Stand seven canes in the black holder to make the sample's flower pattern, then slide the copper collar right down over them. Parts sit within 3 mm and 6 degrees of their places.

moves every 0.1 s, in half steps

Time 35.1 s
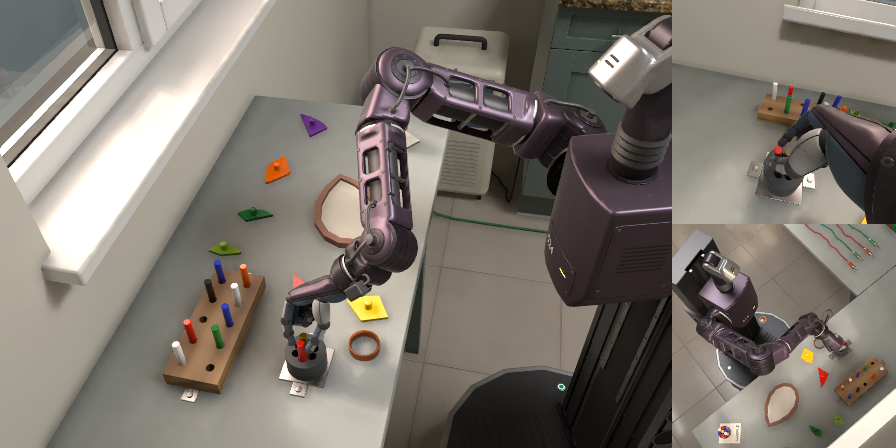C544 R477700393478586453410500543009t513524604i513554605m506537557r492535551l482534546e515638465

Rr500500503
Ri500501500m499500504l500500501
Rm499500502l500500501
Rm500500502r500500502l500500501
Rm500500501l500500501
Rl500500501
R501490498t500497500i500502500r500499501l500500501
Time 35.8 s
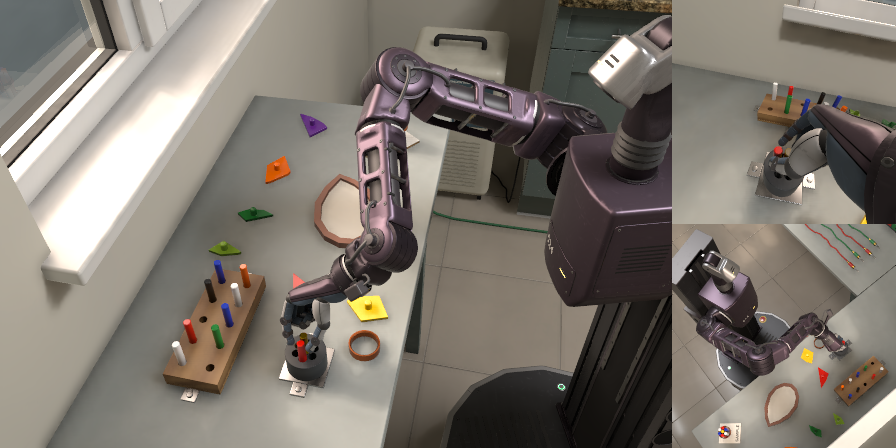C544 R477700393478586453410500543009t513524604i513555605m505536562r492535555l481534548e515638465

R501474498l501499502
R496462501l501499502
R487460503
R464468509499500502500
R433482517498500501500e498506516
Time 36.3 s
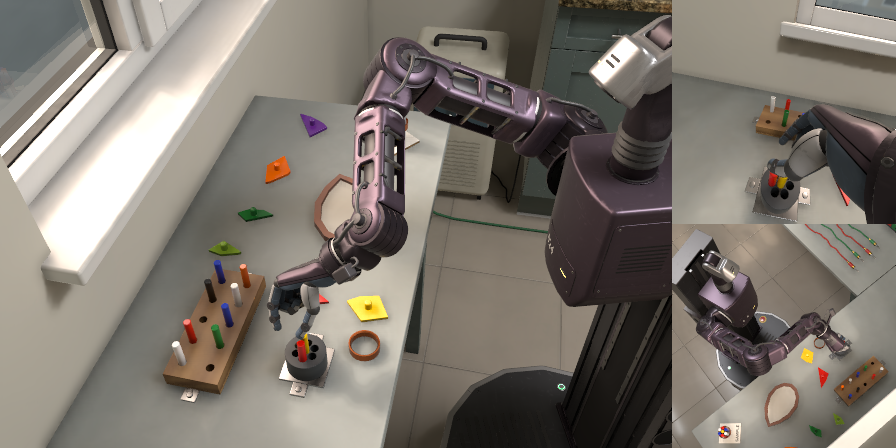C544 R473692394478586453410500543013t513521604i513557605m505536562r492534555l482533550e517635467

R408492525495500503500e491520518
R397498528493500504500e488528515
R395500528493500504500
R395500528493500504500
R402506525493500504500
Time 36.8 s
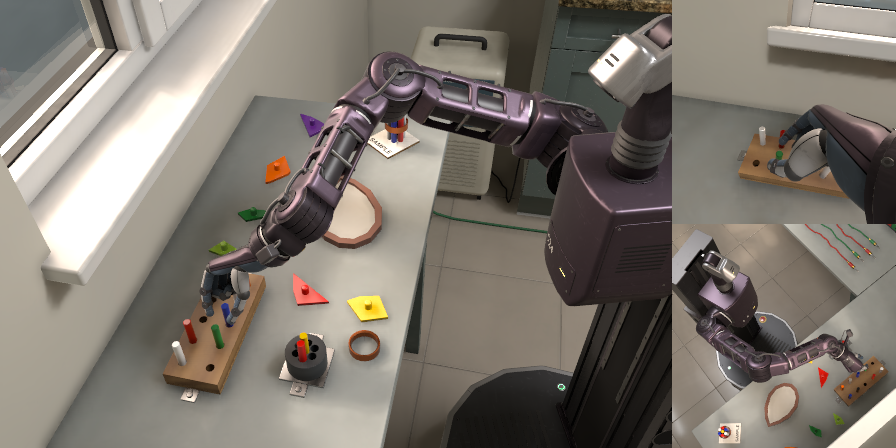C544 R445691401476582448410501543013t513521604i513557605m505536562r492534555l482533550e514642470

R411512524
R436520516e489534478
R465528507
R487524501
R498512499499500502500
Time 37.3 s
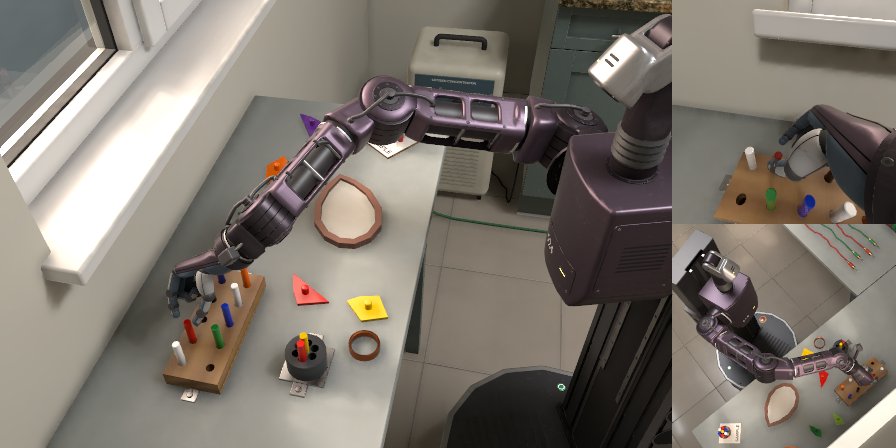C544 R433697405475581447410500543013t513521604i513557605m505536562r492534555l482533550e511651467

hold
hold
R502508499t500501500i500499500
R502516499t500505499i500495499m500500499r500500499l500500499
R502518499t500504500i500496500m500500501r500500501l500500501
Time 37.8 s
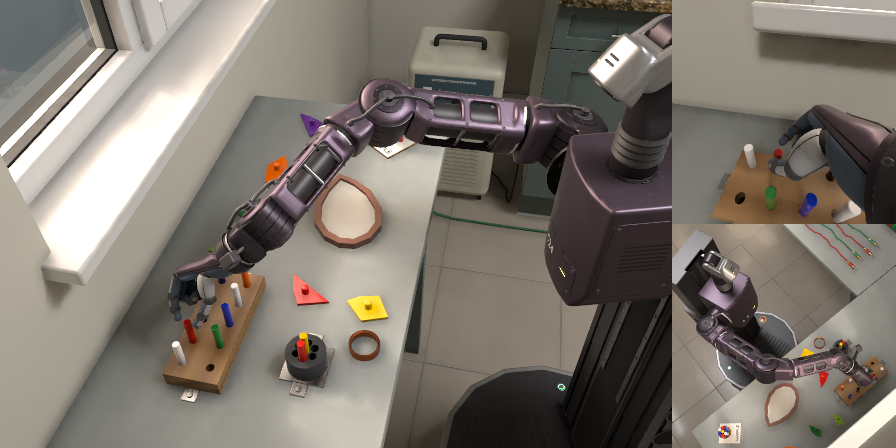C544 R433698405475581447410500543012t513522604i513556605m505536562r492534555l482533550e511652467

R502516499i500496499m500501500r500500499l501500500
Ri500499500m500500501r500500501l500500501
Rt500502499i500497499m500500499r500500499l500500499
Rt500499500i500502500m500500501r500500501l500499500
Rt500503499i500497499m500500499r500500499l500500499
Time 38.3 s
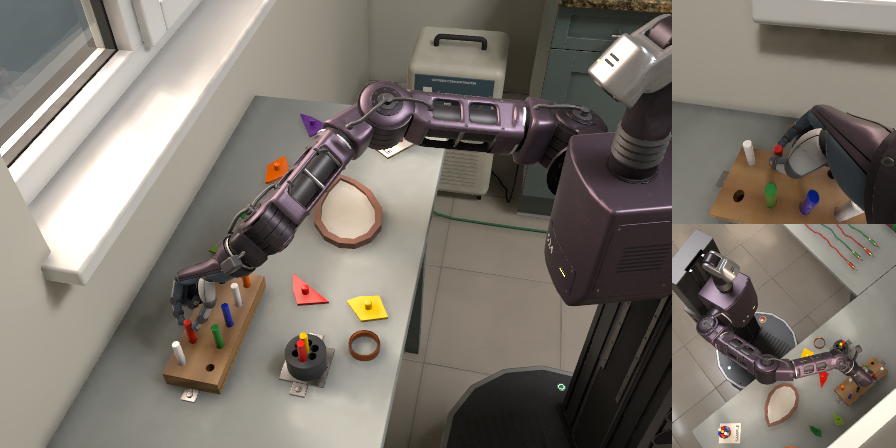C544 R433701405475581447410500543007t513525604i513552605m505537562r492533555l482533550e511653467

Rt500502501i500498501m500500501r500500501l500500501
Ri500498501
Rt500502501i500498501
Rt500504500i501495500
Rt500505500i501494500r500500499
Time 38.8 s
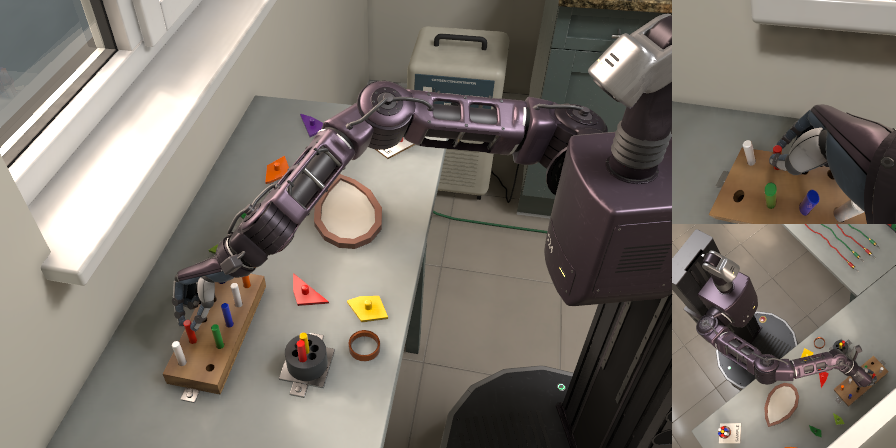C544 R433700405475581447410500543003t513528605i513550606m505536563r492533556l482533550e511653467

Rt500503499i501497499m500500499l500500499
Rt500507497i501494497m500500498r500500498l501500498
R502492499t500507497m500500497r500500497
R502478499t501509498i501492498l501500498
R502456499m500500497r500500497l500500498
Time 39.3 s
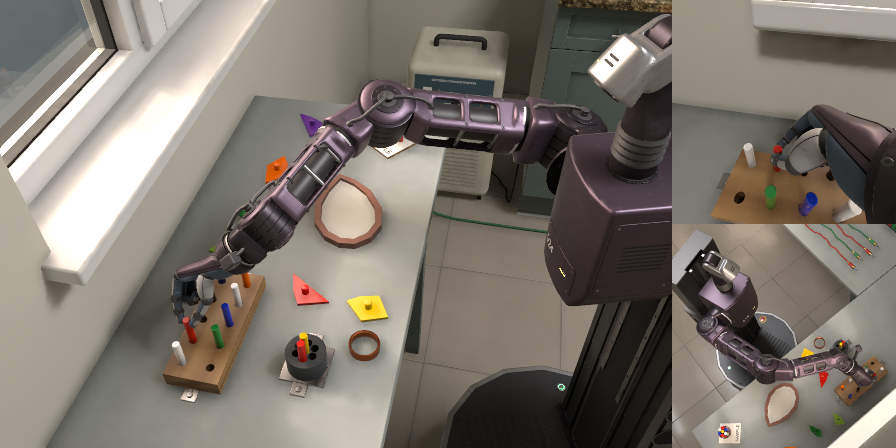C544 R433699405475581447410500543001t513529604i514549605m505537560r492533553l482533548e511652467

R502436499
R507426498e511460499
R513424497i501491497m500500497r500501498l500501498e514456502
R535438495e515456514
R560460493e517454527
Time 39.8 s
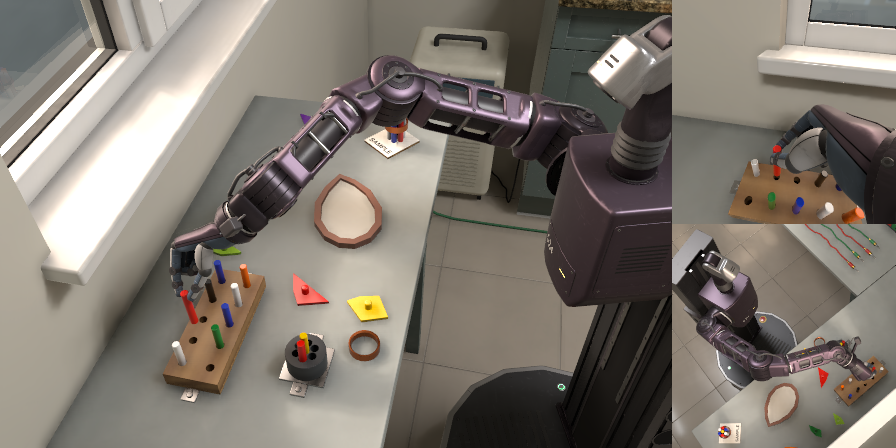C544 R436682404475581447410500543001t513529605i513549606m505537557r492534550l482534546e513643469

R586476490
R600490490
R607498487
R609500486e521466522
R607500487e519466513
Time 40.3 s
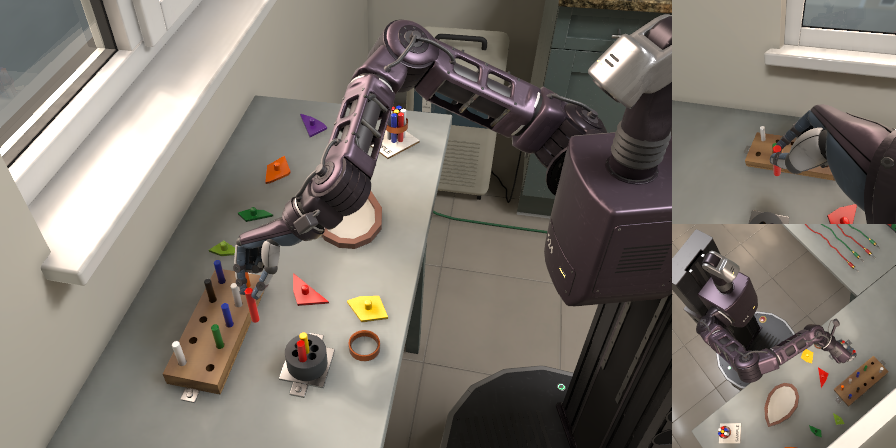C544 R463679402474581447410500543001t513529605i513549606m505537556r492534550l482534545e519632477

R605502487e519468507
R588506489
R560512491
R533510494
R513506497
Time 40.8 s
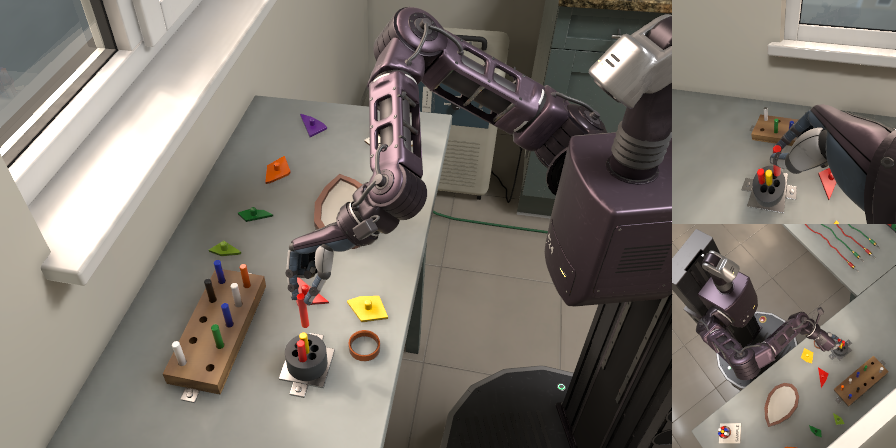C544 R479681400474581447410500543001t513529605i513549606m505537556r492534550l482534545e521628477

hold
R502500499
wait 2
R499502498
R498510499
R498526499
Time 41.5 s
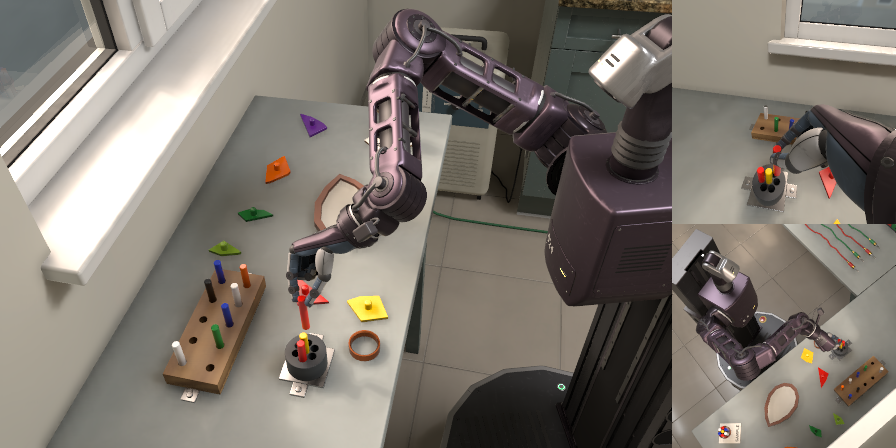C544 R479682400475581447410500543001t513529605i513549606m505537556r492534550l482534545e521628477

R501540498
R502544499
R502540499e490516491
R502532499
R503524497
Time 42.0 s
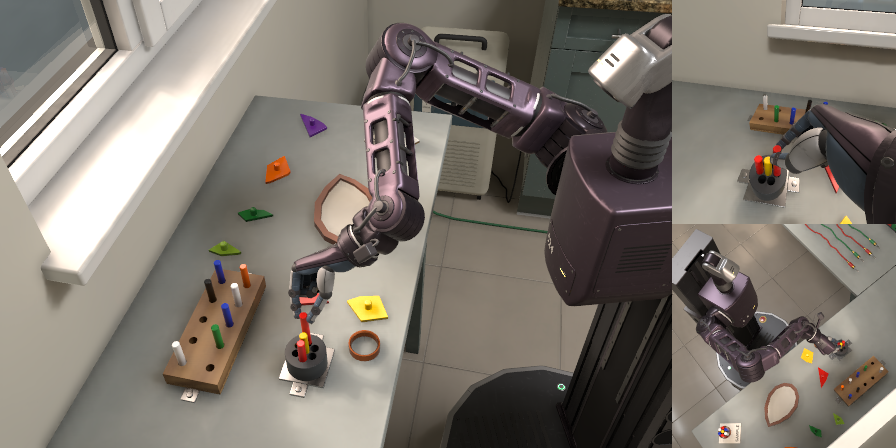C544 R479692400475581447410500543001t513529605i513549606m505537556r492534550l482534545e518633476

hold
R502504499
hold
hold
R501498498
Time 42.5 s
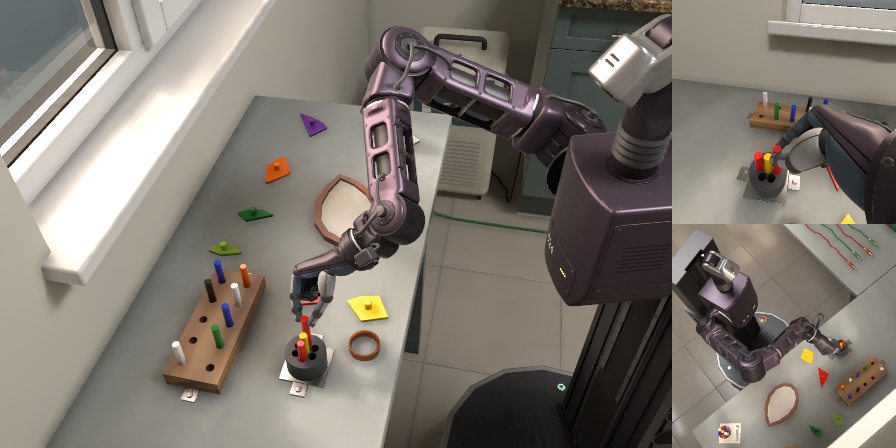C544 R479694400475581447410500543001t513529605i513549606m505537556r492534550l482534545e517634475

R501506498
R502520499
R502528499
R502526499
R502518499t501504499i501496499
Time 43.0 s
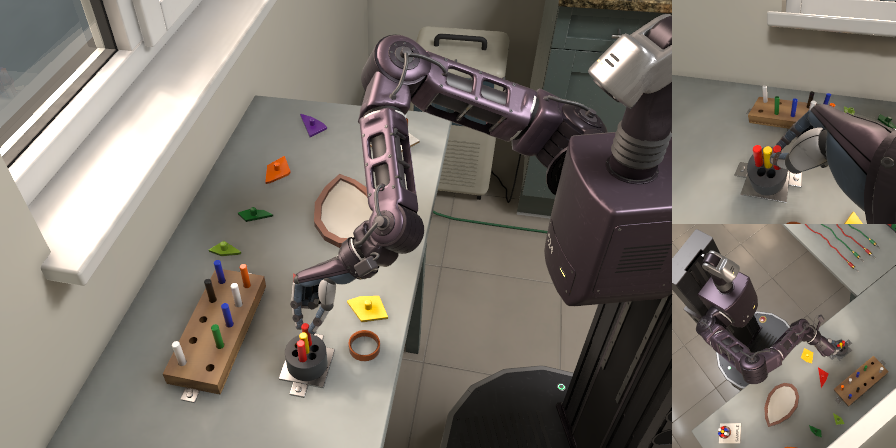C544 R479699400475581447410500543001t513529605i513549606m505537556r492534550l482534545e516638475

R502510499t499500500i500499500
Rt500498500i500502500
Rt500496500i499504500
Rt500493499i499507499m500500502r500500501l500500501
Rt500495499m500499503r500499502l500499502
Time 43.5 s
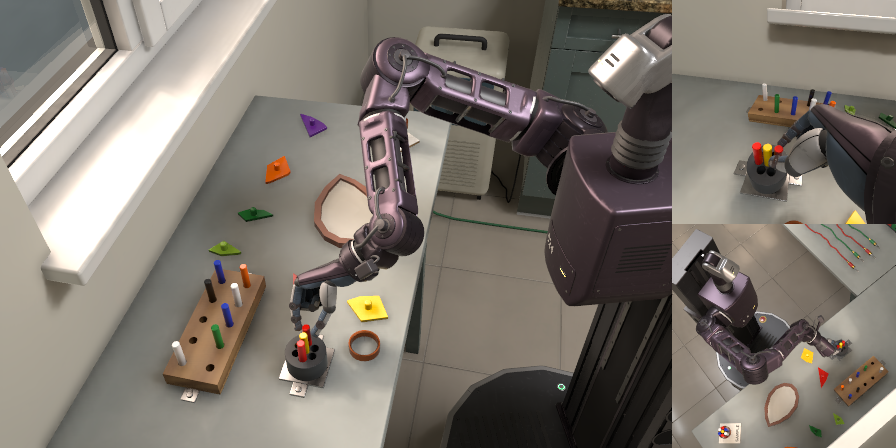C544 R479700400475581447410500543009t513524605i513554606m505537557r492534550l482534546e515639475

Rt500498499i500503499r500499503l500499503
Rm500499503l500499503
Rt500501500m500500502r500500502l501499502
Rm500500502r500500502l500500501
Rl500500501
Rm500501502l500500501
Rr500501501
R501496498t500498500i500502500
R501482498
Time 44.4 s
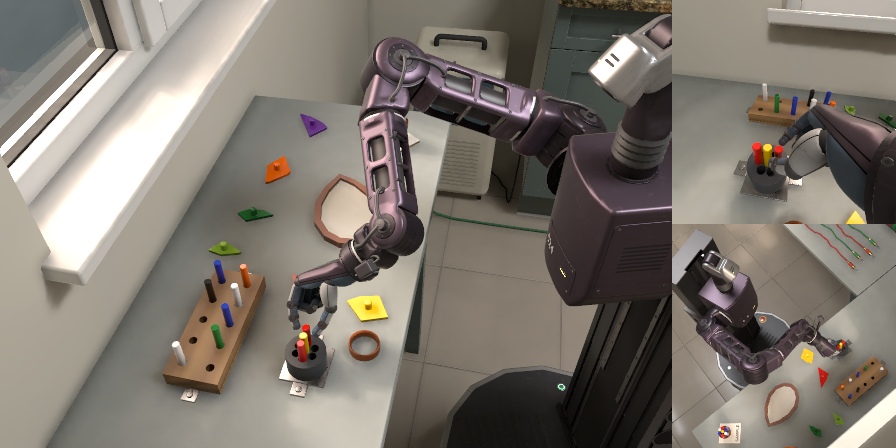C544 R479700400475581447410500543011t513523604i513556605m506536562r492534555l482533550e515639475

R500466500e511476505
R493460504e512476508
R477464508e511480513
R448476517502500499500e506494516
R420484526507500498500e500504515
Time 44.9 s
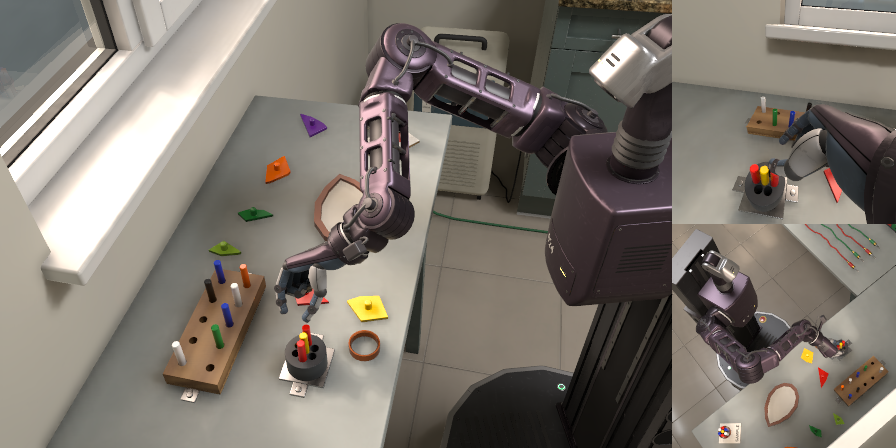C544 R473692402475581447410500543013t513521604i513558605m506537562r492534555l482532550e518634477

R404494532509500496500e496512507
R402498534509500496500e492516498
R409508531509500496500
R424516527
R452524518
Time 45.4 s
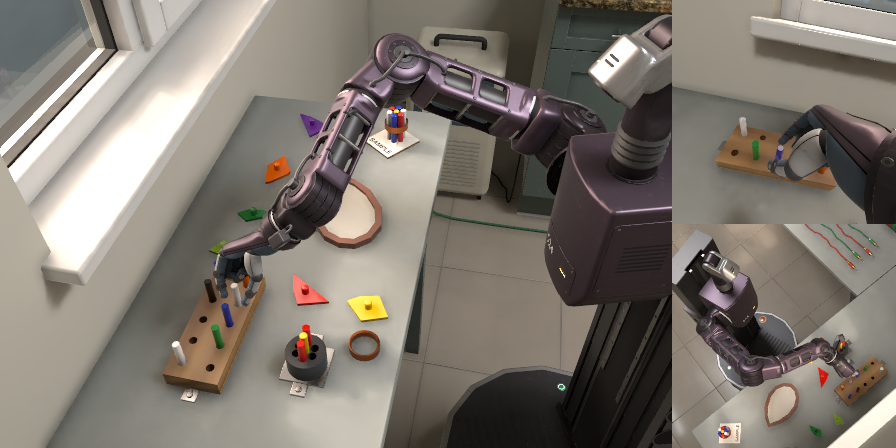C544 R450693411479586453409500542013t513521604i513558605m506537562r492534555l482532550e516639477

R477528508
R496518501
hold
R503500497
hold
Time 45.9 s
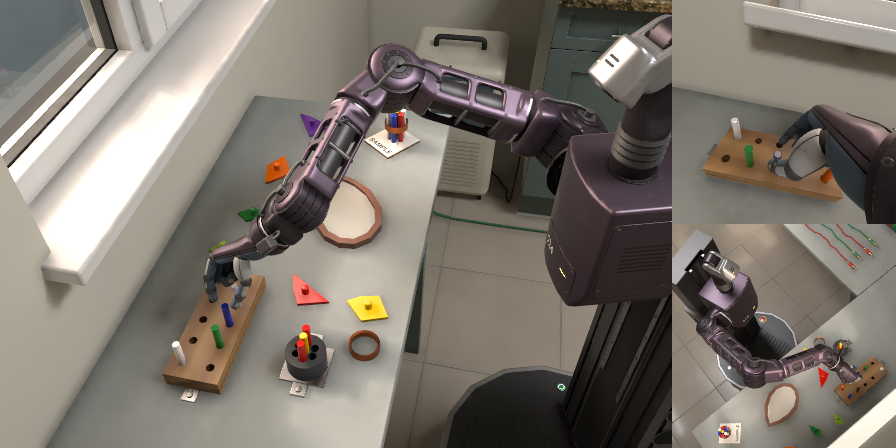C544 R447697412478586453409500542013t513521604i513558605m506537562r492534555l482532550e514643477

hold
R502508499t500502500i500499500
R502514499t500505499i500496499m500500498r500500498l500501499
R502518499t500504500i500496500m499500500r499500500l501500500
R502516499m500500501r500500501
Rt500501500i500499500m500500501r500500501
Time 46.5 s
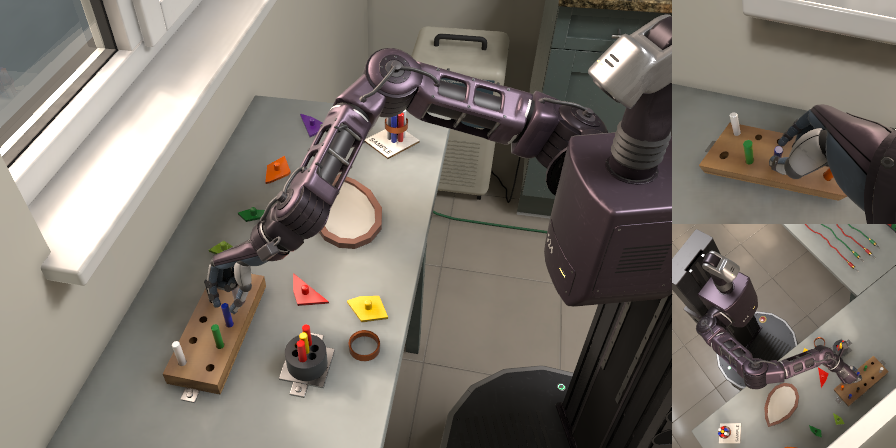C544 R447700412478586453410500543008t513525604i513554605m505536562r491534555l482533550e514645477

R502502499t500505499i500496499m500500498r500500498l500500498
Rt500501500i500499500m499500500r499500500l499500500
Rt500503499i500496499m500500498r500500498l500501499
Rt500501501i500499501m500500502r500500501l500500501
Rt500502501i500498501
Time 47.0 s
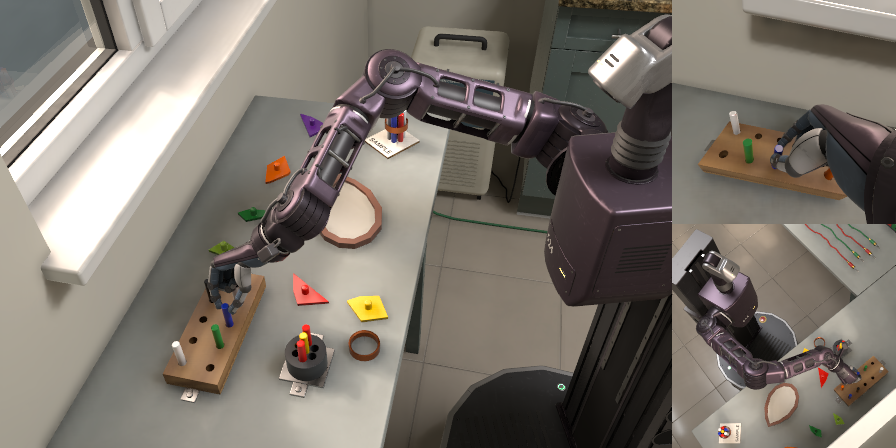C544 R447701412478586453410500543003t513528604i513551605m505536561r492534554l482533549e514645477

Ri500498501
Rt500504500i500495500r500500501
Rt500502499i500497499
Rt500506498i501494498m500500498r500500499l500500499
Rm500500497r500500497l501500498
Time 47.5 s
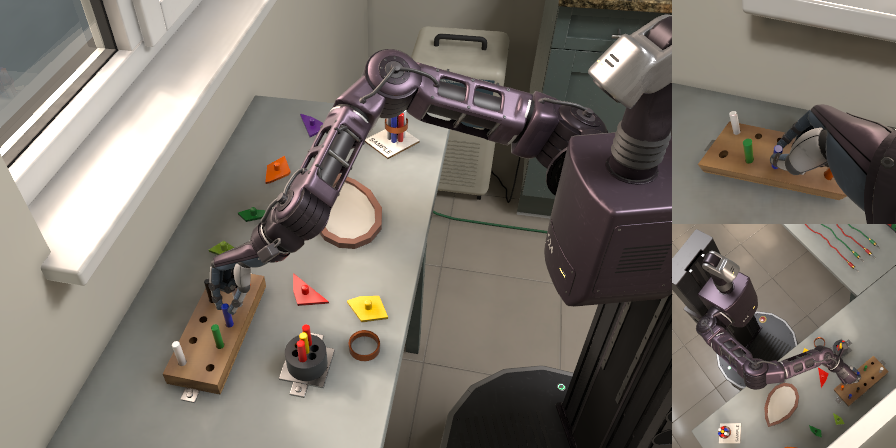C544 R447701412478586453410500543002t513529604i513550605m505537562r492534555l482533549e514645477

R502492499t501508498i501494498e503490497
R502478499m500500497l501500498
R503458497m500500497r500500498l500500498
R502438499r500500498
R505430497
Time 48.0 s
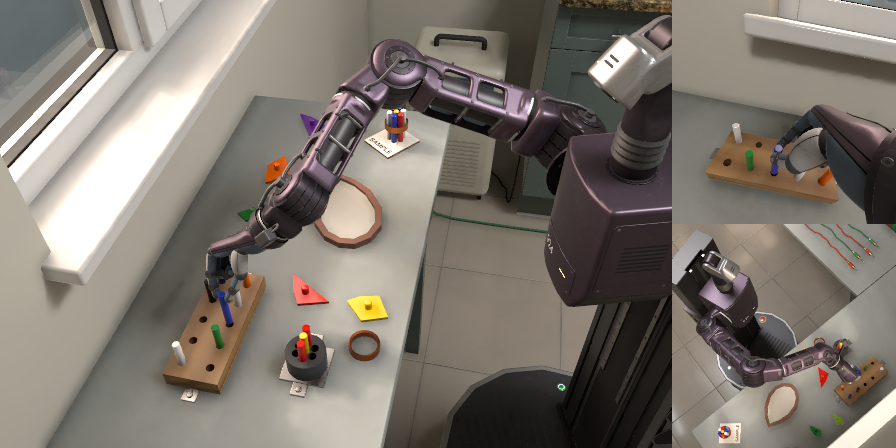C544 R447691412478586453410500543001t513530604i513550605m505537558r492534551l482533546e515641477

R510428494i501493498m500500498r500501498l500501499e515462498
R525438484
R545454473
R567474460
R581488452
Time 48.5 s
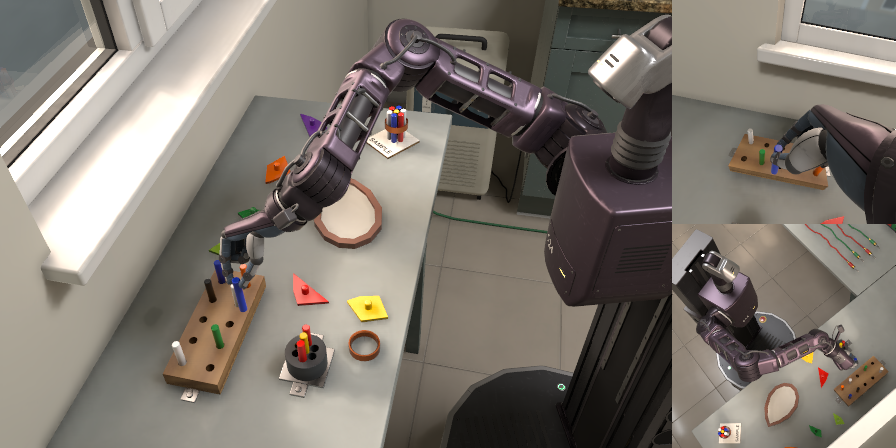C544 R457680406478586453410500543001t513530604i513550605m505537556r492535550l482534546e519632476

R587496447e514468473
R587500447e513470466
R572504457e510478470
R550510470
R527510484
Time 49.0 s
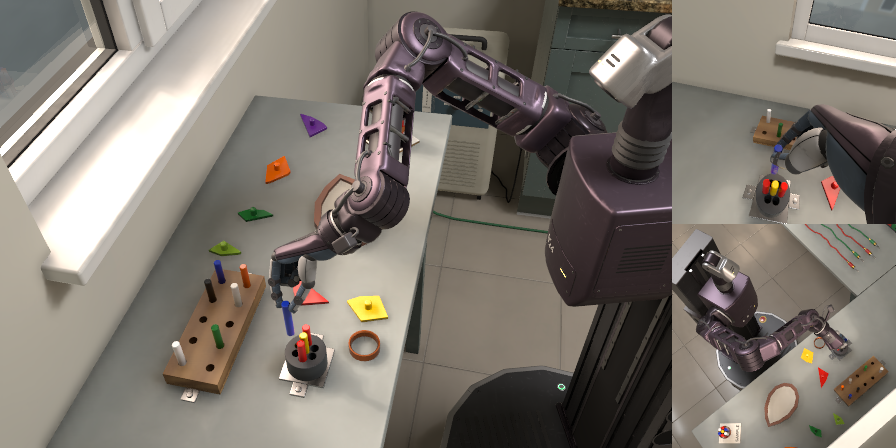C544 R474681396478586453410500543001t513530604i513550605m505537556r492535550l482534546e522626469

R510506494
hold
R502500499
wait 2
R501502498
R499510498
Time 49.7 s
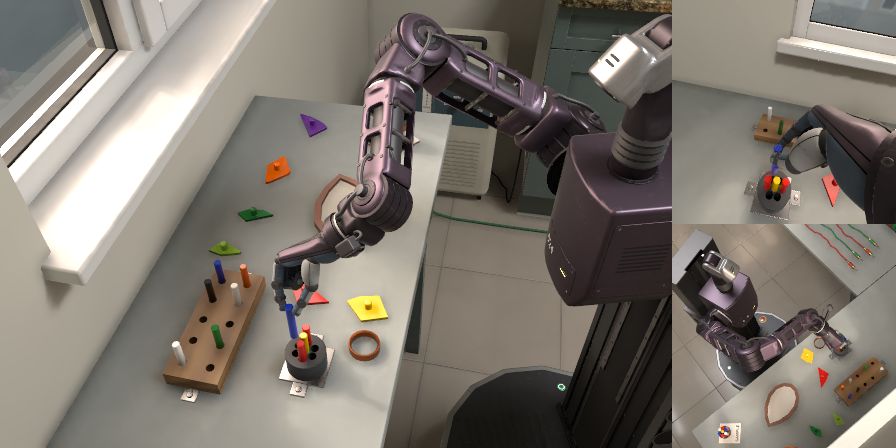C544 R475681395478586453410500543001t513530604i513550605m505537556r492535550l482534546e521626469

R501526498
R500540500
R502544501
R502540499
R502532499
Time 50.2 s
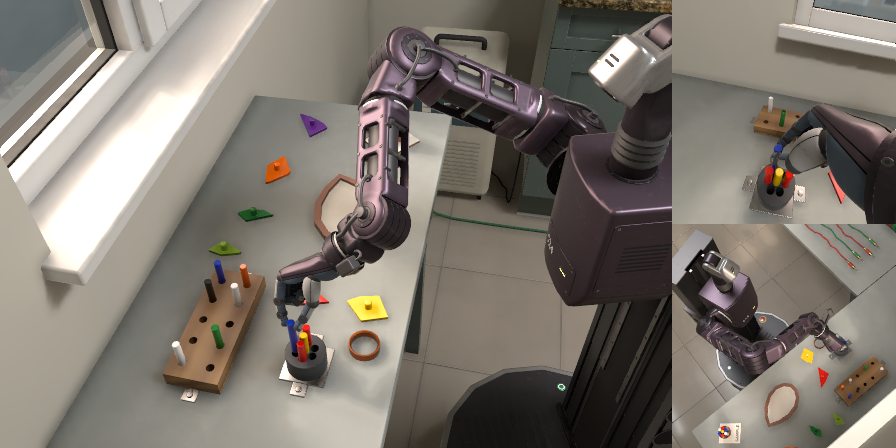C544 R474691395478586453409500543001t513530604i513550605m505537556r492535550l482534546e519631468

R502524499
R502512499
hold
hold
hold
R502510499
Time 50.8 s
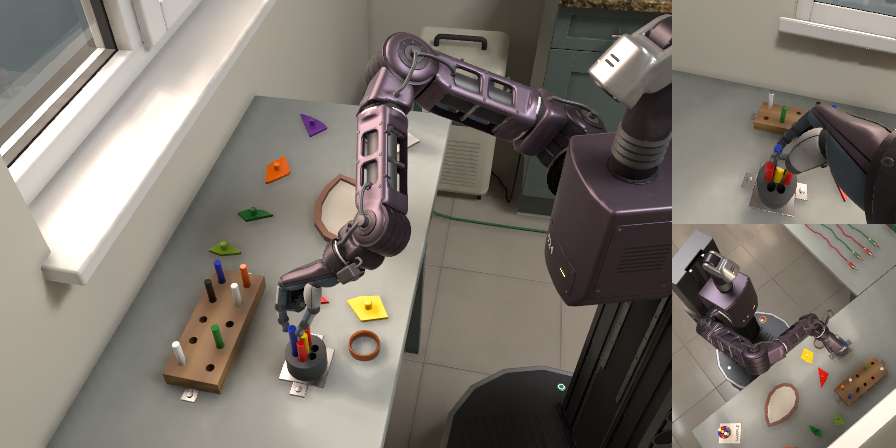C544 R475694395478586453410500543001t513530604i513550605m505537556r492535550l482534546e518633468

R502518499t501505499i501495499
R502516499t500502500i500498500
R501506498t500499500i500501500
Rt500497500i499503500
Rt500495499i500505499
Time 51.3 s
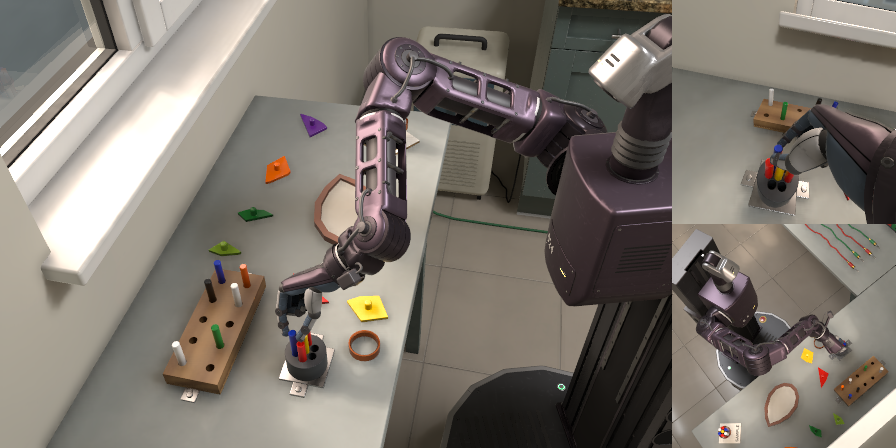C544 R475697395478586453410500543003t513528605i513552606m505537556r492535550l482534546e517635467

Rt500494499i500505499m500500502r500500502l500500501
Rt500494500i500503500r500500503l500500502
Rt500497500
Rm500500502r500500503l500500502
Rt500501500
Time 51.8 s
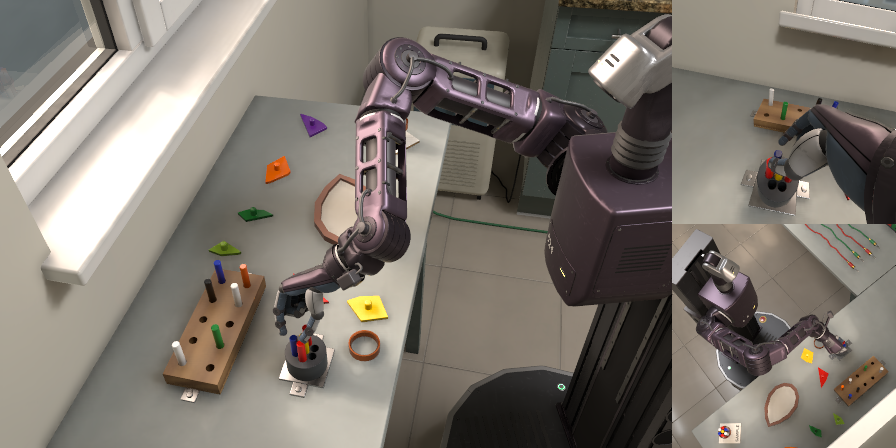C544 R475697395478586453410500543011t513523604i513556606m505537558r492534553l482534548e517635467

Rm500500502l500500501
Rm500500502r500500501l500500501
Rr500500501
Rm500500502
Rm500500502r500499501l501499501
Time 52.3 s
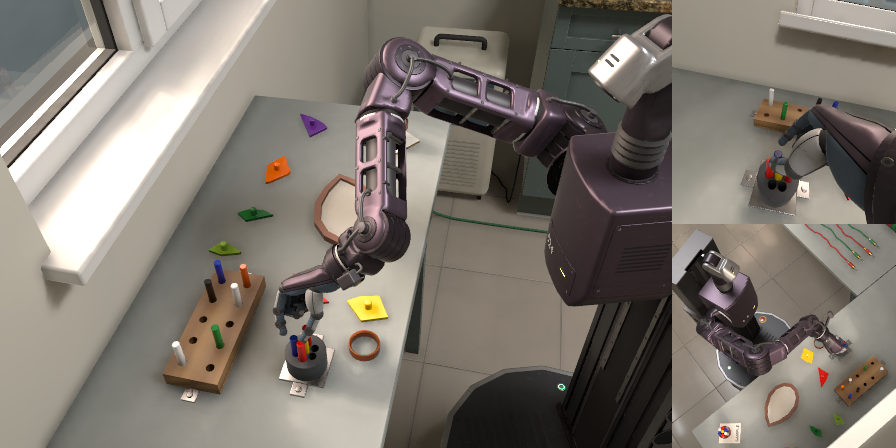C544 R475697395478586453410500543010t513523604i513556606m505536561r492534555l482534549e517635467

R502496501t500498500i500502499
R502484501
R497474505
R480472520i500501500
R462478540
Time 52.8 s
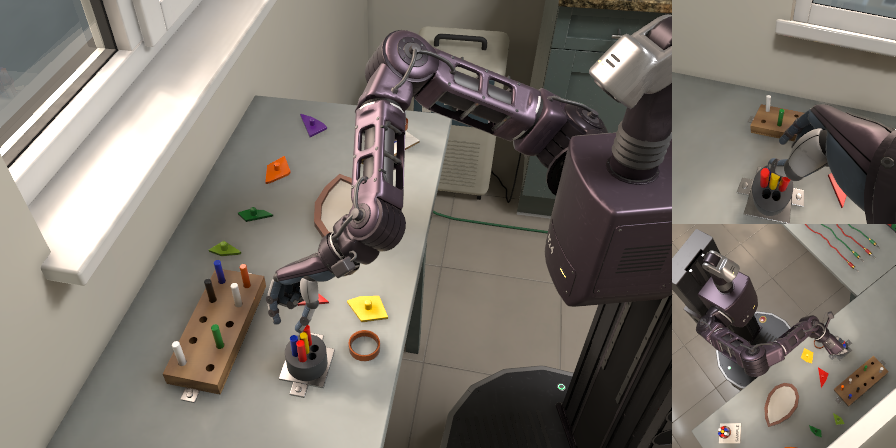C544 R472692398478586453409500543013t513521604i513558605m505536562r492533556l482533550e518633470

R445488560
R436494570
R430498574e502514552
R433502573e503516544
R439510564e500520537
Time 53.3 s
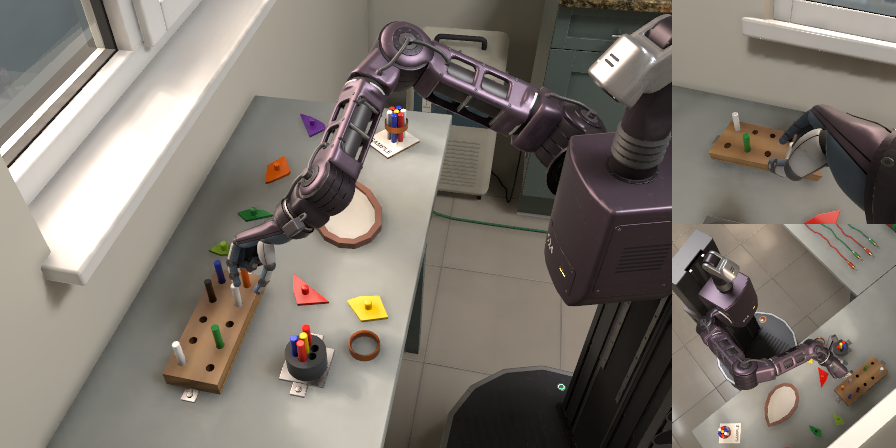C544 R455692416478586453409500542013t513521604i513558605m505536562r492533556l482533550e518636483

R453520552e497524526
R471526530
R489524511
R500514500
hold
